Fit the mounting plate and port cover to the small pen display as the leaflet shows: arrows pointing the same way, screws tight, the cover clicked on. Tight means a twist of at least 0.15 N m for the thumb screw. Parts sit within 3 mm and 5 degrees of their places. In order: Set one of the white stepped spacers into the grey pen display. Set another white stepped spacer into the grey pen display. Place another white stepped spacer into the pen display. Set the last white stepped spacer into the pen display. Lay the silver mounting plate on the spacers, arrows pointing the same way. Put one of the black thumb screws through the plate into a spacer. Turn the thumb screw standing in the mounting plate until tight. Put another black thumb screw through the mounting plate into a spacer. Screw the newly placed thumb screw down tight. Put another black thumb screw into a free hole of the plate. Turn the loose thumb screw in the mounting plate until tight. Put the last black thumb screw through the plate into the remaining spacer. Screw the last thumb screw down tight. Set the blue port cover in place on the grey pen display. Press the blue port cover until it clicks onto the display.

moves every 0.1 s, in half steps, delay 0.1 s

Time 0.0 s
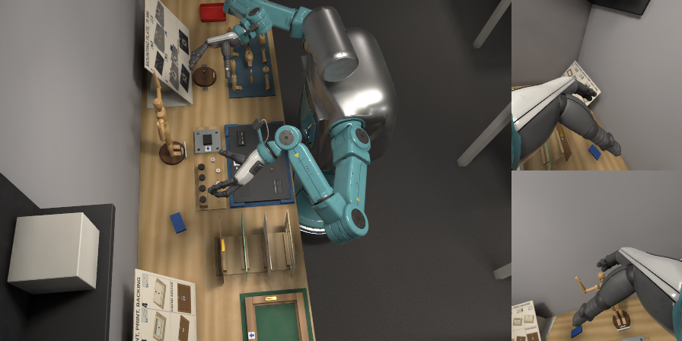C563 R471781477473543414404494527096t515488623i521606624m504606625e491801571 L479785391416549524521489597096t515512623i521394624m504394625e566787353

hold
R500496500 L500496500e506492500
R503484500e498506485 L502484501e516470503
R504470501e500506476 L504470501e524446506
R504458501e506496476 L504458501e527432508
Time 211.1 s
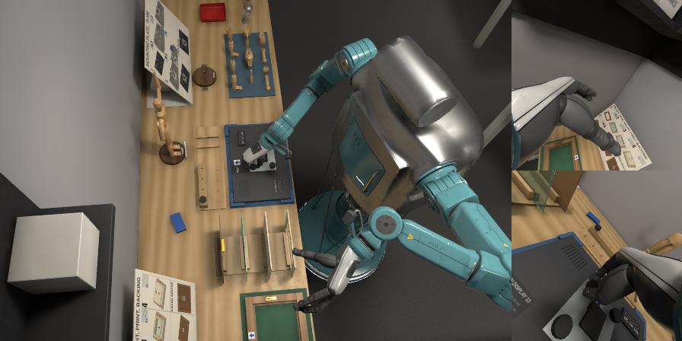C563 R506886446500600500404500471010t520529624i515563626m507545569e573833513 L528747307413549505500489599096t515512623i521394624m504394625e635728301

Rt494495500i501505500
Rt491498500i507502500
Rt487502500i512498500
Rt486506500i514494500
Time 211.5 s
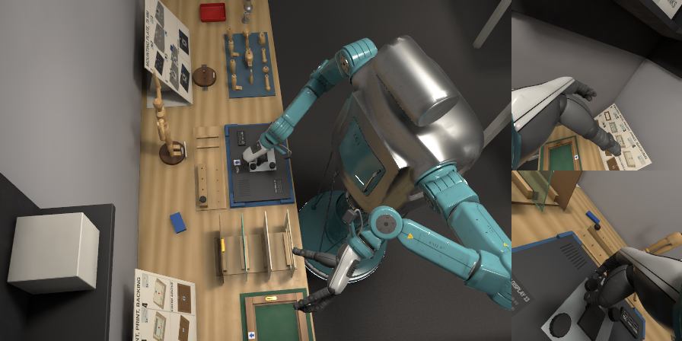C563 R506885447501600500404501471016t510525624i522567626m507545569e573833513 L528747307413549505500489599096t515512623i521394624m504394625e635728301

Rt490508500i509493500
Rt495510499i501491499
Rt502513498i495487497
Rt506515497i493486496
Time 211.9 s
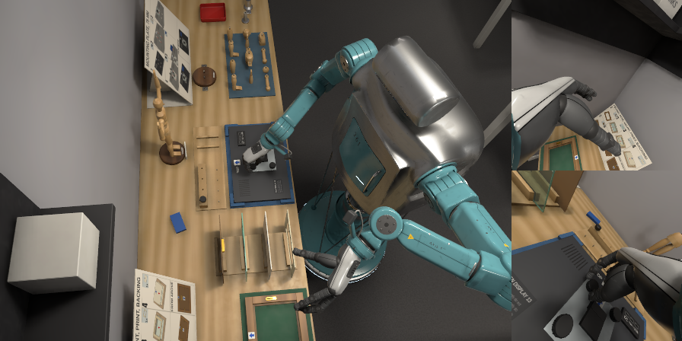C563 R506885446501600500404501472005t506531626i529557625m507545569e573833513 L528747307413549505500489599096t515512623i521394624m504394625e635728301

Rt508511498i494490497
hold
Rt508511497i494491496
Rt508512496i494490495
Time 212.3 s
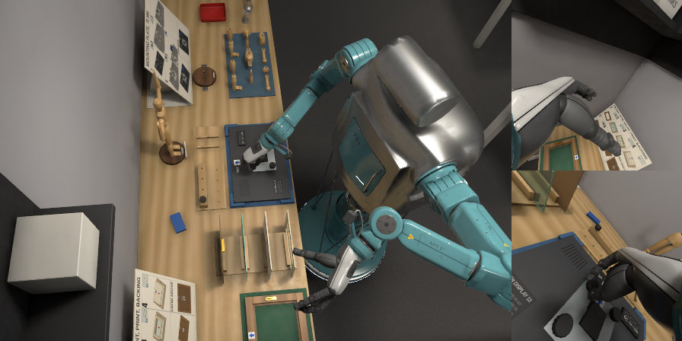C563 R506885446501600500404501471006t508531626i526558626m507545569e573833513 L528747307413549505500489599096t515512623i521394624m504394625e635728301

Rt509513495i494490495
Rt509513495i494489495
Rt508514495i495488495
Ri496487495
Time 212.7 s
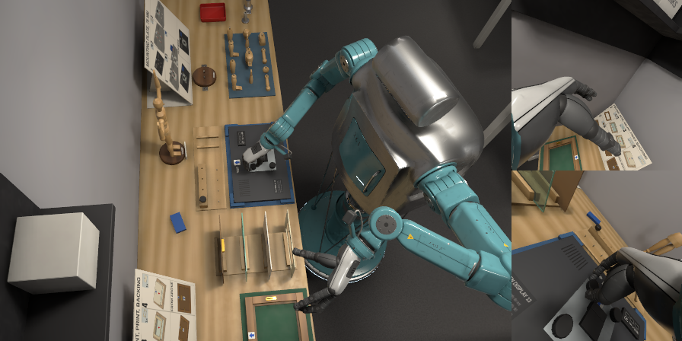C563 R506886446501600500404501471009t516529625i520562626m507545569e573833513 L528747307413549505500489599096t515512623i521394624m504394625e635728301

Rt504515495i498487496
Rt498499499i497502500
Rt497496499i498505500
Rt496495500i499505500
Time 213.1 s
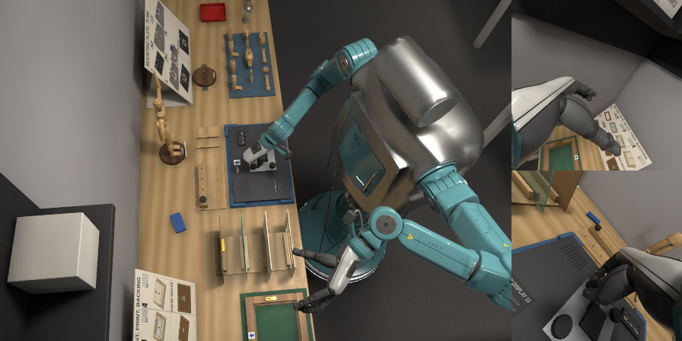C563 R506885447500600500404501471013t518527624i515565626m507545569e573833513 L528747307413549505500489599096t515512623i521394624m504394625e635728301

Rt494497500i504503500
Rt489501500i510499500
Rt486505500i514495500
Rt487507500i512493500
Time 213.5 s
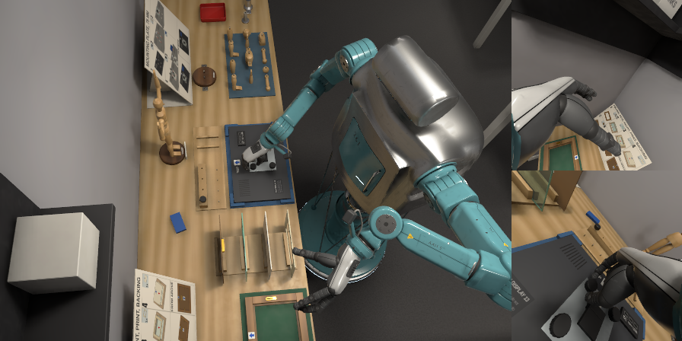C563 R506885447501600500404501471014t508526625i525566626m507545569e573833513 L528747307413549505500489599096t515512623i521394624m504394625e635728301

Rt493509500i505492500
Rt499512499i497489498
Rt505515497i493486496
Rt508511498i494490497
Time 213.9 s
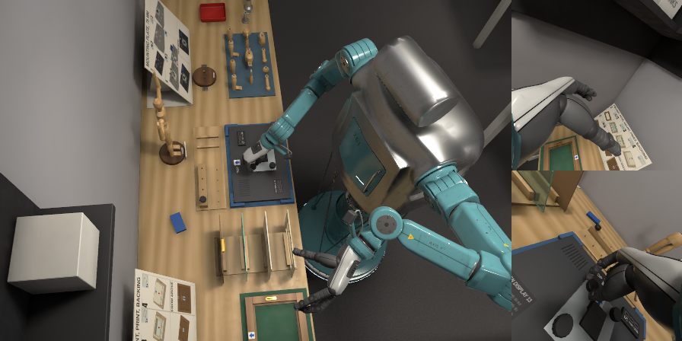C563 R506885446501600500404501472004t506532626i529557625m507545569e573833513 L528747307413549505500489599096t515512623i521394624m504394625e635728301

hold
Rt508511497i494491496
Rt508511497i494490496
Rt509512496i494490495
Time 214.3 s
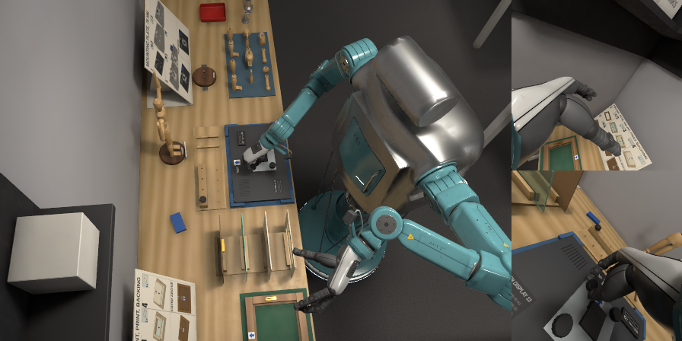C563 R506885446501600500404501471006t509530626i526559626m507545569e573833513 L528747307413549505500489599096t515512623i521394624m504394625e635728301

Rt509513495i494489495
Rt508514495i494489495
Rt507515495i494488495
Rt506515495
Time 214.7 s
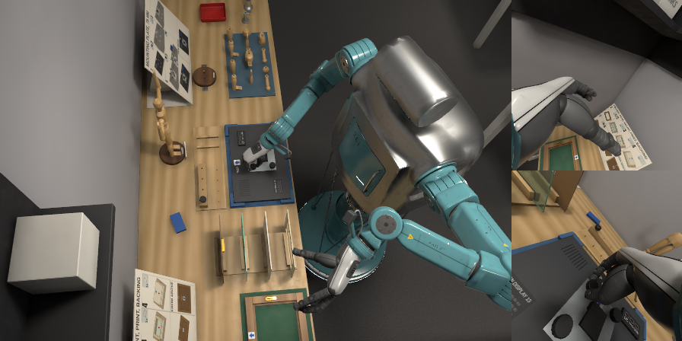C563 R506886446501600500404501471009t516529625i518562626m507545569e573833513 L528747307413549505500489599096t515512623i521394624m504394625e635728301

Rt500500499i497501500
Rt497497499i499503500
Rt497495499i500505500
Rt495497500i502504500
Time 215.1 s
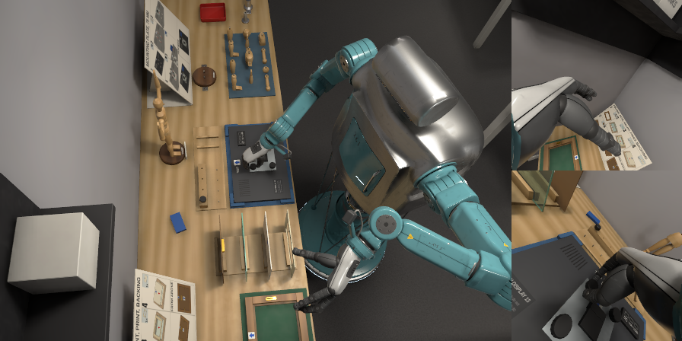C563 R506885447500600500404501471014t517526624i515566626m507545569e573833513 L528747307413549505500489599096t515512623i521394624m504394625e635728301

Rt491499500i507501500
Rt486503500i512497500
Rt486507500i513493500
Rt490508500i508493500
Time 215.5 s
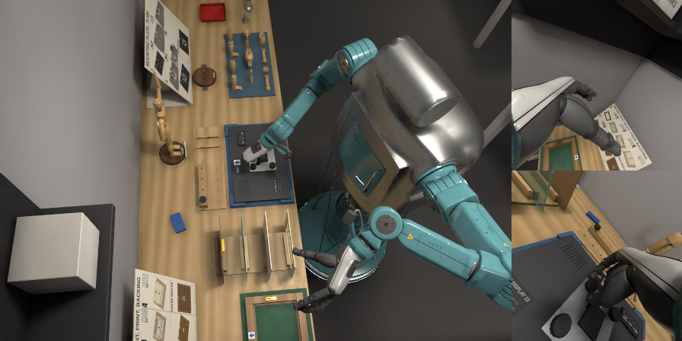C563 R506885446501600500404501471013t507527625i527564626m507545569e573833513 L528747307413549505500489599096t515512623i521394624m504394625e635728301

Rt497511499i501490499
Rt503513498i494487497
Rt506516497i493486496
Rt508511498i494490497
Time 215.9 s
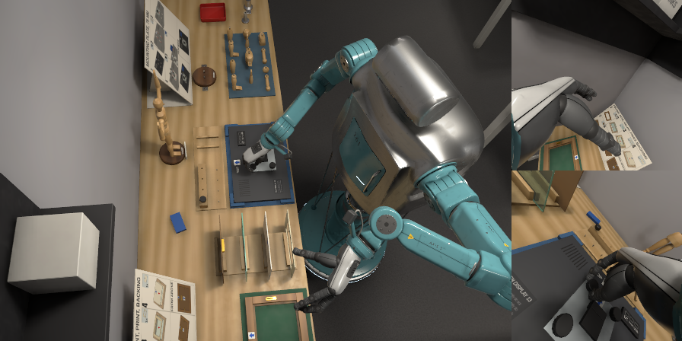C563 R506885446501600500404501471004t506532626i528557626m507545569e573833513 L528747307413549505500489599096t515512623i521394624m504394625e635728301

hold
Rt509511497i494491496
Rt509512496i494490495
Ri494490495
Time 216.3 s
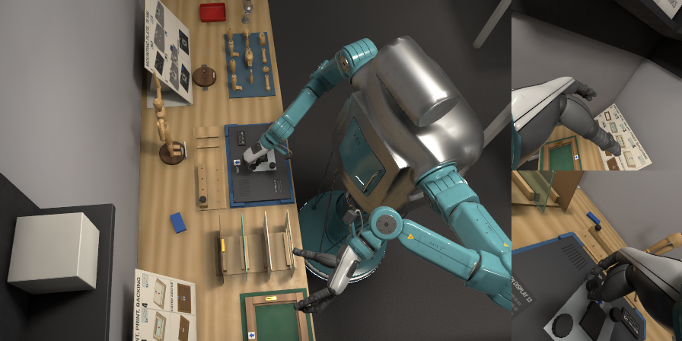C563 R506885446501600500404501471007t510530626i525559626m507545569e573833513 L528747307413549505500489599096t515512623i521394624m504394625e635728301

Rt508514495i494489495
Rt508514495i495488495
Rt507515495i496487496
hold
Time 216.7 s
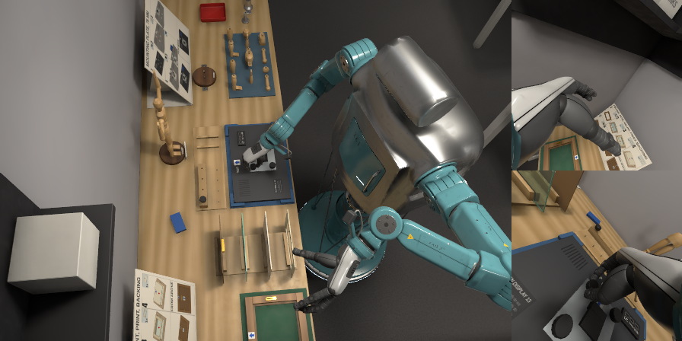C563 R506886446501600500404501471009t518529625i518562626m507545569e573833513 L528747307413549505500489599096t515512623i521394624m504394625e635728301

Rt498498499i497502500
Rt497495499i498505499
Rt496495499i500505499
Rt492498500i505503500
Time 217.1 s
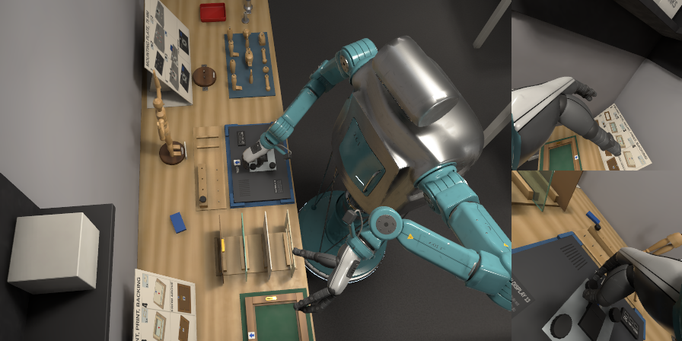C563 R506885447500600500404501471015t517525624i516566625m507545569e573833513 L528747307413549505500489599096t515512623i521394624m504394625e635728301

Rt488502500i511499500
Rt485506500i513495500
Rt488508500i510493500
Rt494509499i503491499
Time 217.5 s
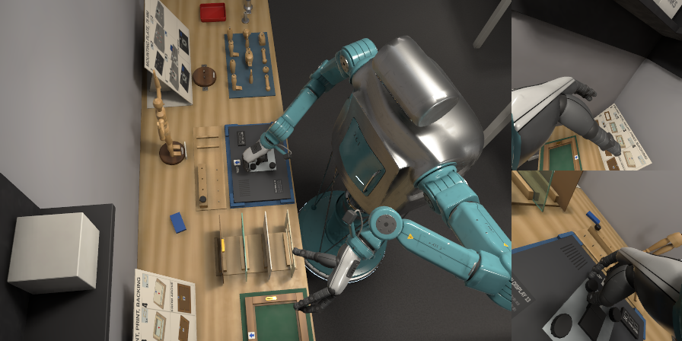C563 R506885446501600500404501471010t506528625i529563626m507545569e573833513 L528747307413549505500489599096t515512623i521394624m504394625e635728301

Rt501512498i496488498
Rt505515497i493486496
Rt508511498i494490497
hold
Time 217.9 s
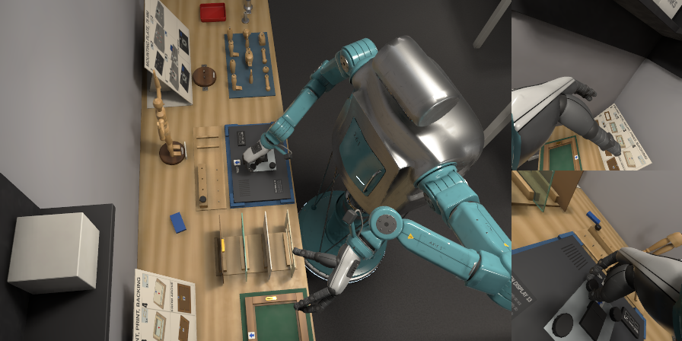C563 R506885446501600500404501471004t506532625i528557625m507545569e573833513 L528747307413549505500489599096t515512623i521394624m504394625e635728301

Rt509511497i495491496
Ri494490496
Rt509512496i494490495
Ri494489495
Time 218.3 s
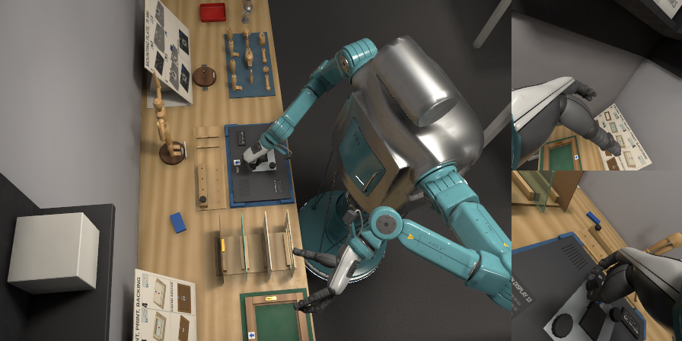C563 R506885446501600500404501471008t511530625i524560626m507545569e573833513 L528747307413549505500489599096t515512623i521394624m504394625e635728301

Rt508514495i495488495
Rt507515495i495488496
hold
Rt499500499i496501500
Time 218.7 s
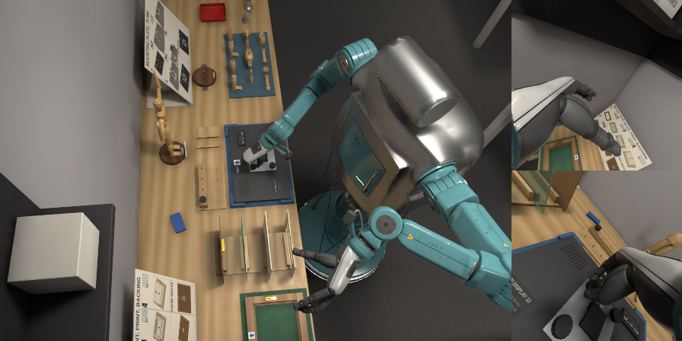C563 R506885446501600500404501471009t518529625i516563626m507545569e573833513 L528747307413549505500489599096t515512623i521394624m504394625e635728301

Rt498496499i499504500
Rt497495500i499505500
Rt494497500i503503500
Rt490500500i509500500
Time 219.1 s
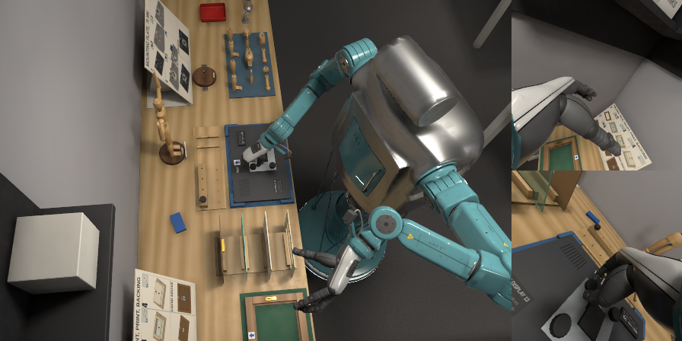C563 R506885447500600500404501471016t515525625i516567626m507545569e573833513 L528747307413549505500489599096t515512623i521394624m504394625e635728301

Rt486504500i514496500
Rt487507500i513494500
Rt491508499i506493499
R497502503t498511498i498490498
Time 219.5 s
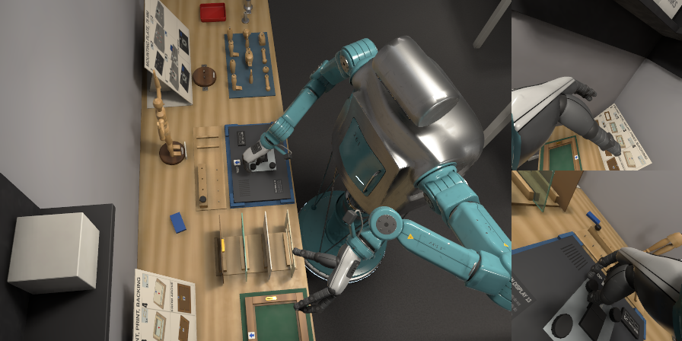C563 R506885446501600500404501471008t506530626i531562626m507545569e573833513 L528747307413549505500489599096t515512623i521394624m504394625e635728301

Rt504514497i493486496
Rt506516497i493487496
Rt508511498i495490497
Ri495491497
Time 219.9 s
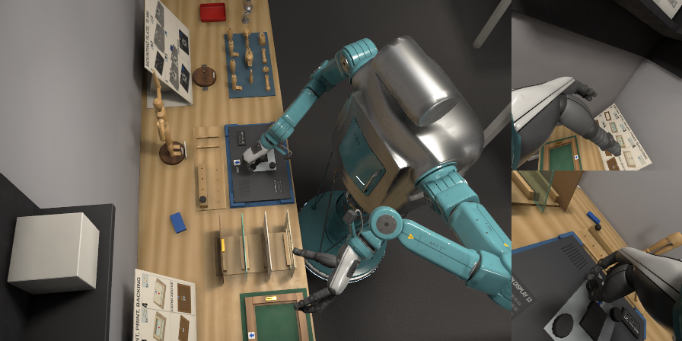C563 R506886446501600500404501471004t506532625i527557625m507545569e573833513 L528747307413549505500489599096t515512623i521394624m504394625e635728301

Rt509511497i494491496
Rt509512496
Rt510513495i494490495
Rt509514495i494489495
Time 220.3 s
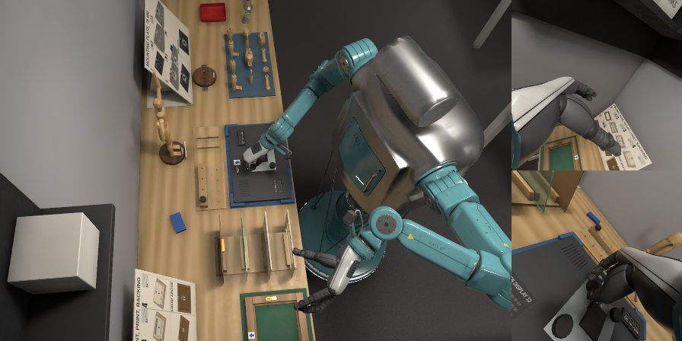C563 R506886446501600500404501471008t511529625i523560626m507545569e573833513 L528747307413549505500489599096t515512623i521394624m504394625e635728301

Rt508515495
Rt507515495i497487496
hold
Rt498498499i498503500
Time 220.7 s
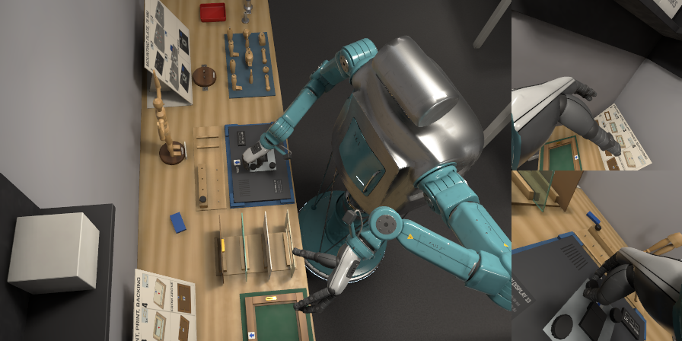C563 R506886446501600500404501471009t520529625i516562626m507545569e573833513 L528747307413549505500489599096t515512623i521394624m504394625e635728301

Rt496495500i498505500
Rt495495500i501505500
Rt491498500i506502500
Rt487502500i512498500
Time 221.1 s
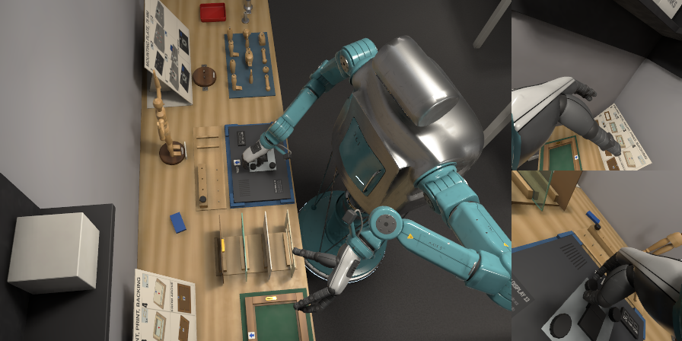C563 R506886447500600500404501471016t514524624i518567626m507545569e573833513 L528747307413549505500489599096t515512623i521394624m504394625e635728301

Rt485506500i513494500
Rt490508500i509493500
Rt496510499i502491499
Rt502513498i495488497
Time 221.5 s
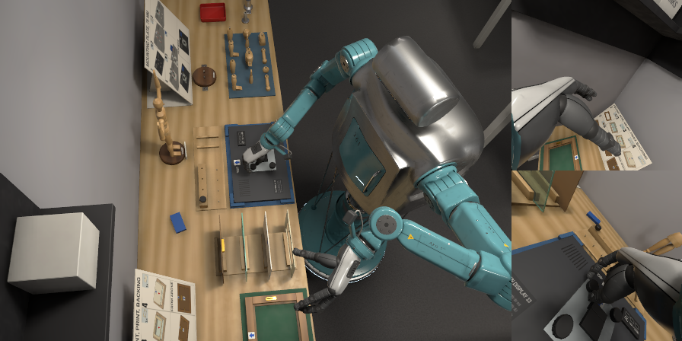C563 R506886446501600500404501471007t505530626i530560626m507545569e573833512 L528747307413549505500489599096t515512623i521394624m504394625e635728301

Rt506516497i493486496
Rt508511498i494490497
Ri495491497
Rt508511497i494491496
